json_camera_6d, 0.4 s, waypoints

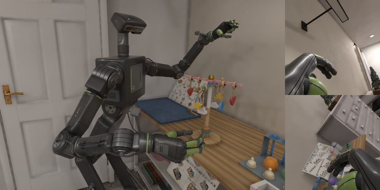R 163 130 594, 84 -14 53, 54 30 -78, 30, tips 15 24 125, 24 69 126, 6 69 125, -10 40 66, -22 39 59. L 509 -361 1072, 34 52 -78, -39 84 38, 44, tips 15 -18 124, 23 -76 125, 6 -76 125, -10 -40 66, -22 -39 60. Base. Camera 1383, 0 -96 -27
{"right": {"position": [0.163, 0.130, 0.594], "rotation": [0.045, -0.943, -0.330, 0.545, 0.300, -0.783], "gripper": 0.030, "thumb": [0.015, 0.024, 0.125], "index": [0.024, 0.069, 0.126], "middle": [0.006, 0.069, 0.125], "ring": [-0.010, 0.040, 0.066], "little": [-0.022, 0.039, 0.059]}, "left": {"position": [0.509, -0.361, 1.072], "rotation": [-0.853, -0.176, -0.491, -0.394, 0.835, 0.384], "gripper": 0.044, "thumb": [0.015, -0.018, 0.124], "index": [0.023, -0.076, 0.125], "middle": [0.006, -0.076, 0.125], "ring": [-0.010, -0.040, 0.066], "little": [-0.022, -0.039, 0.060]}, "base": [0.000, 0.000, 0.000]}

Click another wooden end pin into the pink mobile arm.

{"right": {"position": [0.163, 0.130, 0.594], "rotation": [0.043, -0.943, -0.331, 0.545, 0.300, -0.783], "gripper": 0.030, "thumb": [0.015, 0.025, 0.125], "index": [0.024, 0.070, 0.125], "middle": [0.006, 0.069, 0.125], "ring": [-0.010, 0.040, 0.065], "little": [-0.022, 0.039, 0.060]}, "left": {"position": [0.564, -0.261, 1.168], "rotation": [-0.724, -0.133, -0.677, -0.505, 0.771, 0.389], "gripper": 0.044, "thumb": [0.015, -0.018, 0.124], "index": [0.023, -0.077, 0.125], "middle": [0.006, -0.076, 0.125], "ring": [-0.010, -0.040, 0.067], "little": [-0.021, -0.039, 0.060]}, "base": [0.000, 0.000, 0.000]}
